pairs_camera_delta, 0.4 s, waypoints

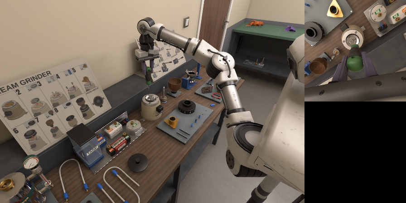R -23 -158 880, 2 79 61, -89 29 -35, 31. Base. Camera 697, -2 -79 -61

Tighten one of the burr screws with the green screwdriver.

position x=+0 y=+1 z=+1 rotation rx=+1.3 ry=+44.3 rz=+33.6 grip=-9 | base forward=+0 left=+0 turn_left=+0.0
